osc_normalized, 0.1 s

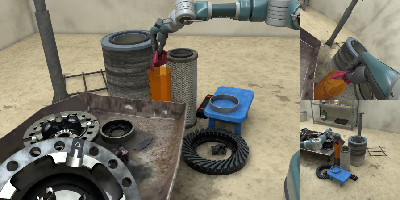R 670 -481 422, 17 -13 -98, 80 -56 21, 0, tips 16 36 124, 25 47 125, 6 46 124, -10 43 56, -22 42 50. Camera 380 626 825, 25 -84 -48, -96 -26 -6

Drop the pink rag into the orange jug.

[-0.001, -0.004, 0.002, 0.000, 0.000, 0.000, 1.00, 0.000, 0.000, 0.000, 0.000, 0.000, 0.000, 0.000, 0.000, 0.000, 0.000, 0.000, 0.000, 0.000, 0.000, 0.000]
